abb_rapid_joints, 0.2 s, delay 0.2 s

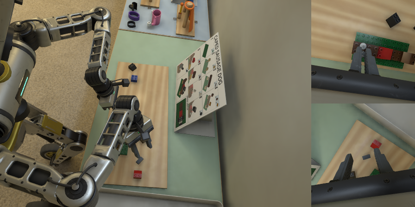R joints 92 24 -93 97 -111 101 119, 495 -122 149, 29 -33 -90, -74 -67 0, 48. L joints 87 35 -96 126 -119 85 89, 396 82 107, 38 -3 -92, -9 -100 0, 8. Torso joints 327. Base. Camera 445 -465 947, 10 56 -82, 99 -3 11
T_ROB_R: MoveAbsJ [92.0,23.7,-93.2,96.6,-111.0,100.6,119.2], vmax, fine, tool0;
T_ROB_R: g_MoveTo 48.3;
T_ROB_L: MoveAbsJ [87.0,34.8,-95.8,126.1,-119.1,84.5,88.5], vmax, fine, tool0;
T_ROB_L: g_MoveTo 8.3;
Set_torso [326.7];
Set_base [0.0,0.0,0.0];

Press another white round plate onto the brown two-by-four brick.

T_ROB_R: MoveAbsJ [91.9,23.7,-93.3,96.6,-111.0,100.5,119.2], vmax, fine, tool0;
T_ROB_L: MoveAbsJ [86.9,35.0,-95.9,125.8,-119.2,84.3,88.1], vmax, fine, tool0;
T_ROB_L: g_MoveTo 0.0;
